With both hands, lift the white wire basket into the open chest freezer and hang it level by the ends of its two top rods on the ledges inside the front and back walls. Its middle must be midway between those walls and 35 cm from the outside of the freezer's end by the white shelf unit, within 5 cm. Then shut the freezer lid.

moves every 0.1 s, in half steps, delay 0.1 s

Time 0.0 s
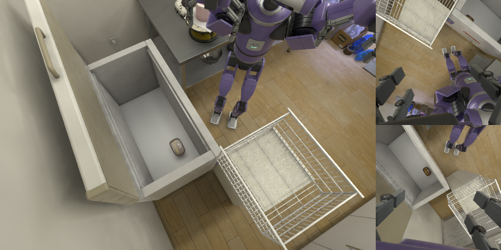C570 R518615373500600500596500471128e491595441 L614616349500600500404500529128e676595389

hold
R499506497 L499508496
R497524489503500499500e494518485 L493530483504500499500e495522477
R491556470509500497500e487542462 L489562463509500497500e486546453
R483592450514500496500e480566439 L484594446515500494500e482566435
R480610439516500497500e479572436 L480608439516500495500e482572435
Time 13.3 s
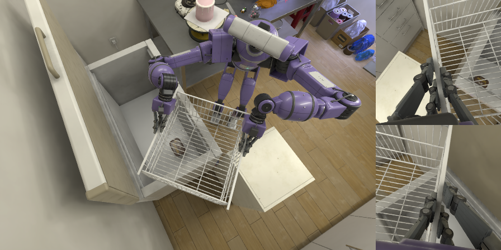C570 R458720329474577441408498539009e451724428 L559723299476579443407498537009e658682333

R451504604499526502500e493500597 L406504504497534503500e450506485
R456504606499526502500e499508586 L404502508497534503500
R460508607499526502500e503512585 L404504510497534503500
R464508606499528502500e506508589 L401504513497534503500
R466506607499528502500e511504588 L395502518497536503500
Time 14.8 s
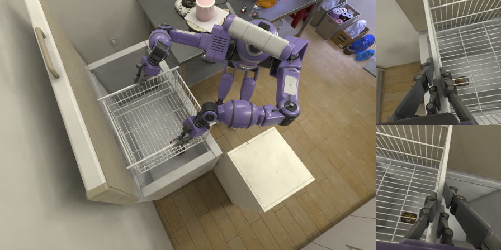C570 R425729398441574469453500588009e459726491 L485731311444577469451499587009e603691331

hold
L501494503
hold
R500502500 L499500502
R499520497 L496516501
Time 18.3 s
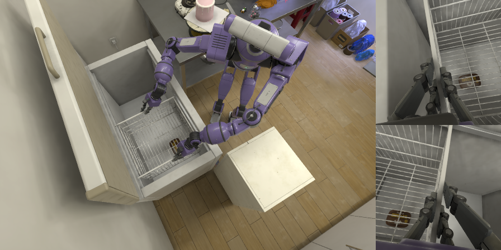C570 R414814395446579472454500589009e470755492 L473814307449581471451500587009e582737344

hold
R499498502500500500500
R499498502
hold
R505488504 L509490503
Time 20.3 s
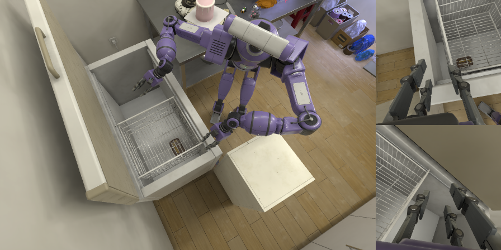C570 R417758405425558470440458569040e470725508 L522776320447580472453500588045e639709325

R487442508509490518500 L594464510
R490452505508492515500 L589466511
R494468504507494511500 L583468509
R497486503 L576472506
R497498501499500502500 L563476506
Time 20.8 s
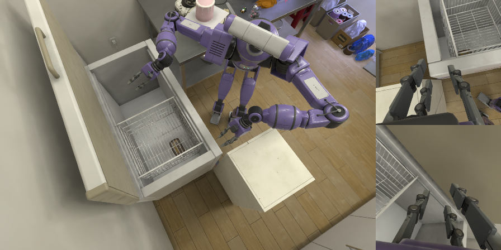C570 R414741407419547466442442557040e472721511 L550765323447580472453500588045e665701331

L552480507
R500500500 L535486503
L515494501
hold
hold
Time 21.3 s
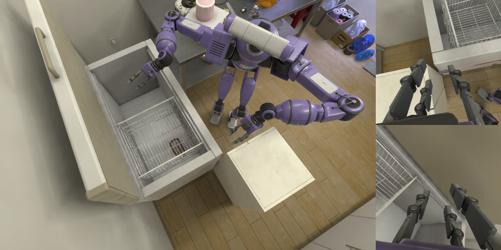C570 R414741407418547466443441557040e472721511 L561760325447580472453500588045e677697338

hold
R500496500 L502496501
R500486500e499520496 L503486499e504500501
R500474500e501532492 L501472498e506500502
R500462500e501522490 L498462499e503492503
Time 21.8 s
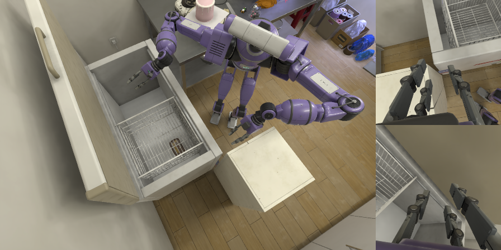C570 R413739407418547466443441557040e472723511 L562759325448581472453500588045e677697338

R501454498500500500500e499506489 L500452500498500499500e503482505
R500444500498500499500e498498487 L500442500e504474508
R500438500e496490486 L500438500499500502500e504470508
R499446502e497484489 L500446500e503470509
R500456500499500502500e498480493 L500456500e501468509
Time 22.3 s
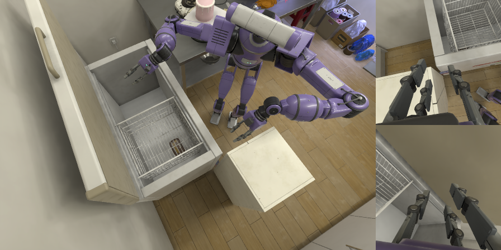C570 R413725407418546465443442558040e472725508 L561744324447580471453501588045e678691339

R500462500e500480494 L498460499498500499500e499468508
R500460500e500478494 L500460500e499468510
R500454500e498474493 L500452500e502462513
R502458501e497472495 L502458501e501462515
R501460503e499472496 L500460500e501464515
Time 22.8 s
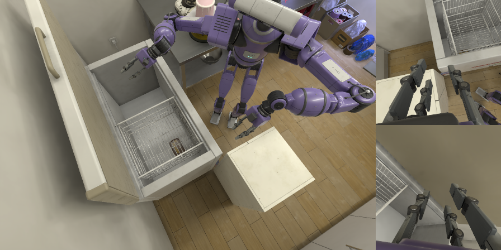C570 R413713407418545465443442558040e471718506 L561732324447580471453501588045e678682342

R500458500e498472493 L500458500e501464517
R500462500e498474493 L500462500e502466520
R500468500e499474496 L500470500e499470521
R501476498501500498500e501476496 L500480500e499476523
R499490497503500499500e501484496 L500492500502500501500e497488520
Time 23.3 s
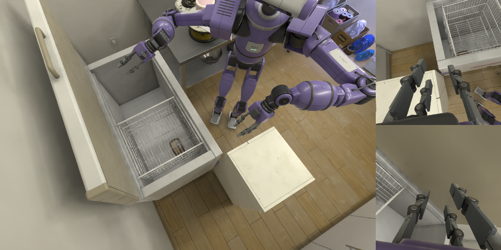C570 R414702407418545465443442558040e471711504 L561721324447580471453501588045e678672347

R499504497e501496496 L500506500504500499500e499506510
R500508500503500499500e501504496 L502510501
L500500500
hold
hold
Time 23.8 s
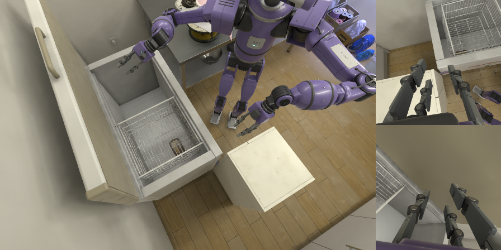C570 R413702407418547466443441557040e471710503 L561722324448581473453499588045e678672350

R492472499504496508500
R484448497508490515500
R477430499511486523500
R475420500515484526500
R473414499516484528500
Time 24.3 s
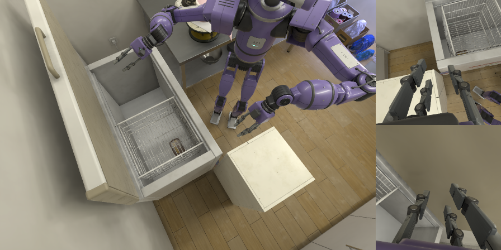C570 R410693407416540463446432550040e470705505 L562721324448581472453500588045e678672350

R471412499516484528500
R471410499516484528500
R471412499516484528500
R471412499513484530500
R471410499513482530500
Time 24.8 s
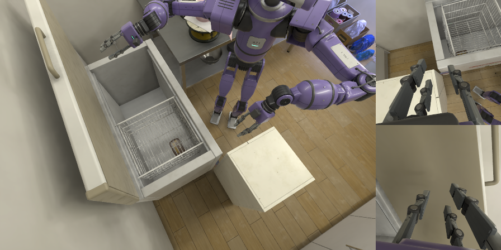C570 R403669406414524455460414530040e467693508 L562721324448581472453500588045e678672350

R472412497516482528500e494462511
R470414496516484528500e496454507
R463418490515484530500
R457424484515484530500
R449430475514484528500
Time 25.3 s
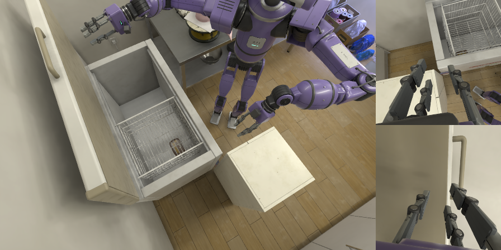C570 R394645404418509444482402511040e466682509 L562721325448581472453500588045e678672350

R444438466515484526500
R434450457509490518500
R427462448501496509500
R428478444499500502500
R436490447
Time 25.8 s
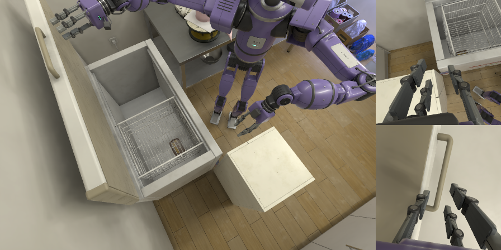C570 R377630394424500435500400500040e461667500 L562721325448581472453500588045e678672350

R445496456
R455498464
R465502473
R473502478
R485502489
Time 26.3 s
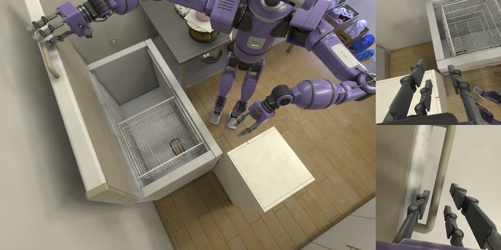C570 R364628383424500435500400500040e459653487 L562721325448581472453500588045e678672350

hold
hold
hold
R500500500500500500460
hold
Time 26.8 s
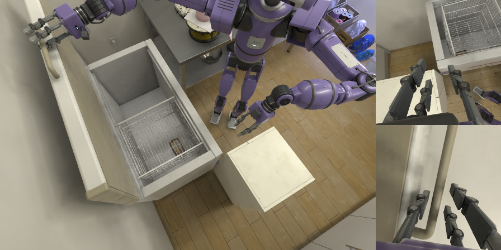C570 R361628381424500435500400500040e459650485 L562721325448581472453500588045e678672350

hold
hold
hold
hold
R505492504
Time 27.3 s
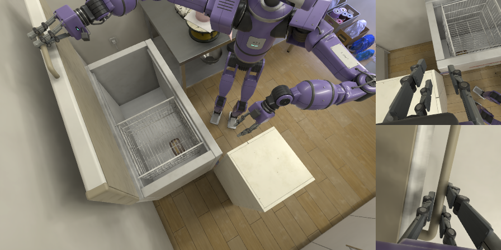C570 R361629381424500435499400501017e459651485 L561721324448581472453500588045e678672350

R527498515497500508500e501526528
R554504529496500511500e499564548
R579514541495500515500e502600562
R590522547494498517500
R594526548494498517500
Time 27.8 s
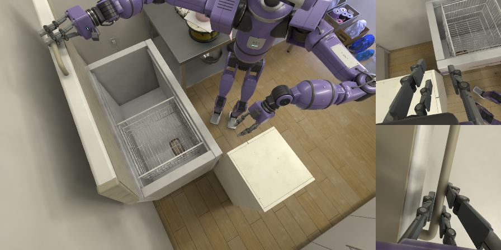C570 R371631386423493436506400505017e459664494 L561721324448581472453500588045e678671350

R593530550494498517500e529628546
R594534548494496517500e537644527
R592538548494496517500e549662504
R590542547494498519500e563670481
R588544546494498519500e579662472
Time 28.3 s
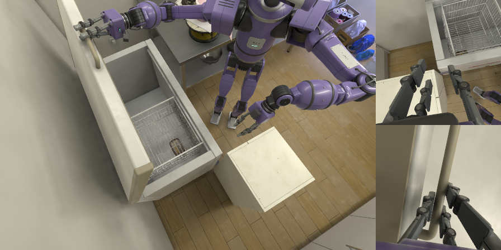C570 R393639398425477438520403512017e468704502 L561721324448581473453500588045e678672349

R587548544494498519500e593642474
R587552544494498519500e604620486
R585556543494498519500e616606494
R583558542494498519500e625592498
R580562539494500519500e633574505
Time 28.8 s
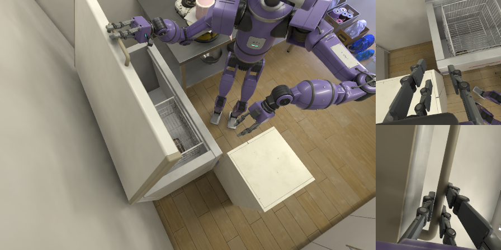C570 R420654413431459440536409521017e495742496 L562721325448581472453500588045e678672350

R578564539494500519500e638556517
R576568536494500517500e637534533
R575572536494500517500e628506558
R571574534492500516500e610482581
R570576532492502516500e581456599
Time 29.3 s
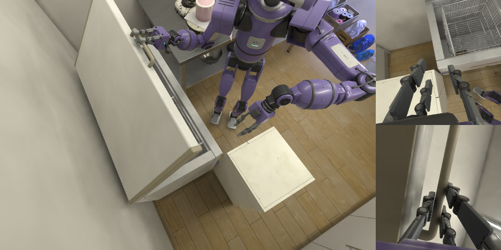C570 R441672424440443444551419529017e532754503 L561721325448581472453500588045e678672350

R566580530493502515500e559446596
R562580529496502513500e543446580
R560584529497502509500e533450564
R557586525498502506500e522454554
R555590525e520460542
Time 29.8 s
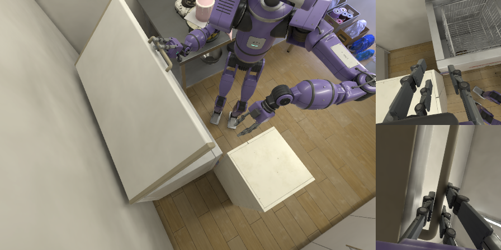C570 R458694434450430449562430535017e547740527 L561721324448581472453500588045e678672350

R551592523e517468531
R547596522e516474527
R546596520504502495500e518484515
R542600518507502492500e506484513
R539602517508502490500e508490509
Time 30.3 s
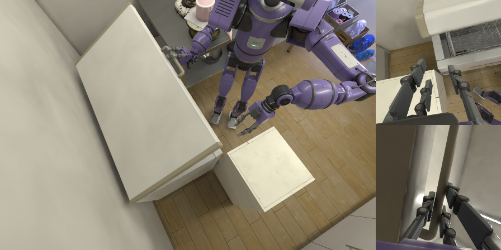C570 R472720441450429450563431535017e550733535 L561721325448581472453500588045e678671350

R537604515508502488500e503496503
R534606513509502486500e494500500
R530606512510502482500e502506494 L500498500
R528610511513502481500
R525610508513502479500
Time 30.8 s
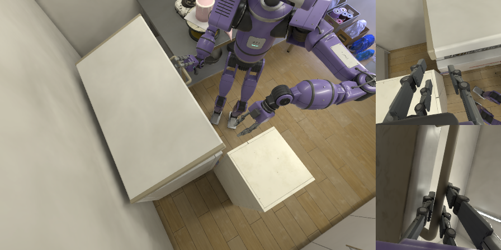C570 R481748446444438446555423531017e549732535 L561721325448581472453500588045e678672350

R521610507515502475500
R517606506515502475500
R514598503515502475500
R510588501515502475500
R508580501514502477500
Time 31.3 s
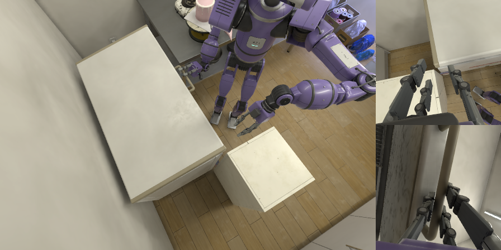C570 R485776448434455440540411523017e551737531 L561721325448581472453500588045e678672350

R508568501513502479500
R506556500512502483500
R504544499511502487500
R504532499508502490500
R506508500504502495500
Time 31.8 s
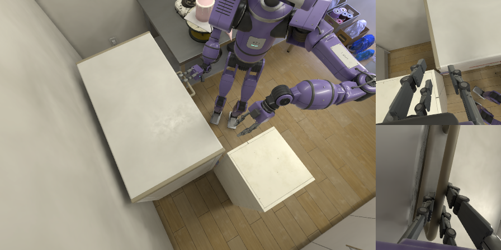C570 R486791448428470437526405516017e552739528 L561721325448581472453500588045e678672350

R506508500
hold
hold
R506508500503502497529
hold
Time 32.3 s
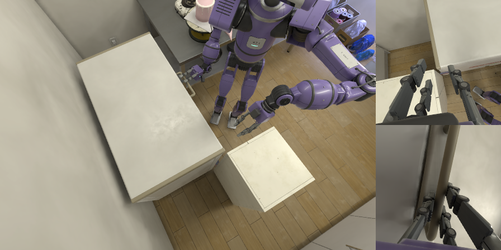C570 R486793448427473437524404514016e552739528 L561721325448581472453500588045e678672350

hold
hold
hold
R499500497502500501500
R500500500503500499500
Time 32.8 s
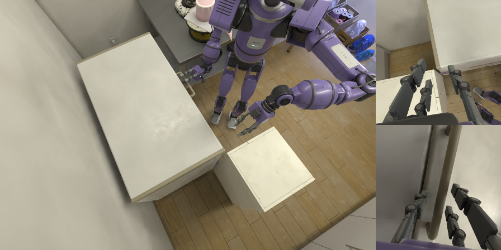C570 R487794448427474437523403513046e553739528 L561721325448581472453500588045e678672350

R502500501505500491500
R503502503510500482500
R508502507515500473500
R513502513516500470500
R521500518517500468500
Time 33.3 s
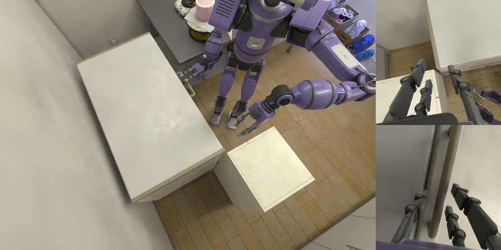C570 R488795449424492436507400504046e556734534 L561721325448581472453500588045e678672350

R526496523517500468500
R533488528516500470500
R536484531516498470500
R537478534514498471500
R533472532513500475500
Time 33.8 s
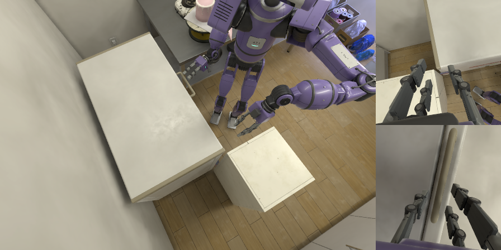C570 R496792456427525437478403488046e566716545 L562721325448581472453500588045e678672350

R531472527511500479500
R526474523510500482500
R515484513
R503494503501500498500
hold
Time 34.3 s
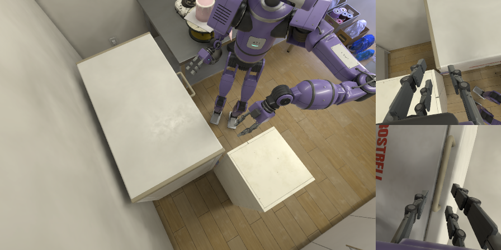C570 R503786462432541440463409480046e578701549 L562721325448581472453500588045e678672350

hold
hold
hold
hold
hold
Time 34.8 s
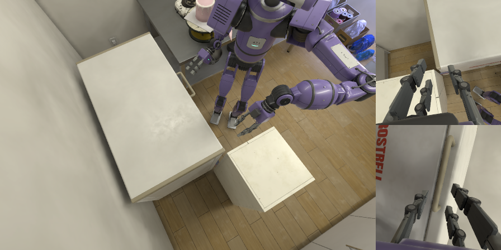C570 R502786462432541440463409480046e577701549 L562721325448581472453500588045e678672350

hold
hold
hold
hold
